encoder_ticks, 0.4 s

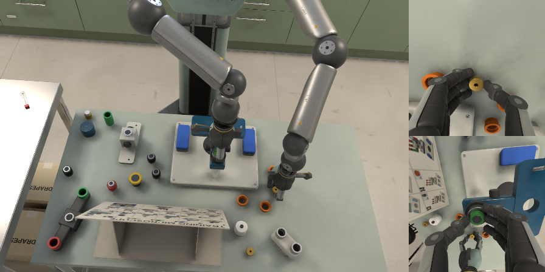R joints 99 -10 -117 61 -69 22 -17, 572 81 203, -1 1 -100, -100 0 1, 25, tips 0 -22 145, 23 19 146, 0 21 146, -23 19 146. L joints 81 28 -124 57 -53 13 -54, 615 308 18, 0 -1 -100, 100 0 0, 23, tips 0 20 144, 23 -15 146, 0 -21 147, -23 -16 146. Torso joints 783. Base. Camera 1149 10 1182, -54 2 -84, -4 100 5
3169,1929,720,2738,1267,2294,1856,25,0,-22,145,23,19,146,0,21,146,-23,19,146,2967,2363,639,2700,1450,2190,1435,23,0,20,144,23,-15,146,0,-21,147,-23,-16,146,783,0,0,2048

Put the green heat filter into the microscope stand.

3168,1930,720,2739,1269,2292,1857,46,0,-30,145,23,29,146,0,32,146,-23,29,146,2967,2364,639,2700,1450,2190,1435,8,0,17,143,23,-15,146,0,-15,146,-23,-16,146,783,0,0,2048
